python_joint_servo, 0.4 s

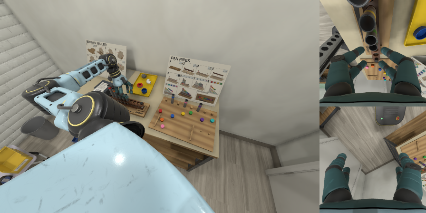R joints -13 123 36 119 128 -90 -46, 365 -262 407, 0 0 -100, 0 100 0, 112, tips 19 -66 131, 19 66 131, -19 66 131, -19 -66 131. L joints 113 124 -115 93 -85 88 -3, 228 581 149, 10 -29 -95, 90 43 -4, 35, tips 18 25 131, 19 -26 131, -19 -22 130, -19 22 130. Torso joints 727. Base. Head 52 53. Camera 97 60 660, 37 48 -80, 79 -61 0
right.servo_j([-0.219, 2.150, 0.621, 2.085, 2.231, -1.569, -0.811])
right.gripper.move(0.112)
right.move_thumb(0.019, -0.066, 0.131)
right.move_index(0.019, 0.066, 0.131)
right.move_middle(-0.019, 0.066, 0.131)
right.move_ring(-0.019, -0.066, 0.131)
left.servo_j([1.970, 2.171, -2.006, 1.619, -1.489, 1.535, -0.058])
left.gripper.move(0.035)
left.move_thumb(0.018, 0.025, 0.131)
left.move_index(0.019, -0.026, 0.131)
left.move_middle(-0.019, -0.022, 0.130)
left.move_ring(-0.019, 0.022, 0.130)
torso.move(0.727)
base.move(0.000, 0.000, 0.000)
head.move(0.911, 0.919)

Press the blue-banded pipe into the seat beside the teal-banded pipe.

right.servo_j([-0.221, 2.150, 0.620, 2.086, 2.230, -1.567, -0.811])
left.servo_j([2.012, 2.011, -2.059, 1.709, -1.473, 1.501, 0.144])
left.gripper.move(0.034)
left.move_index(0.019, -0.025, 0.131)
left.move_middle(-0.019, -0.024, 0.131)
left.move_ring(-0.019, 0.025, 0.131)
head.move(0.910, 0.920)
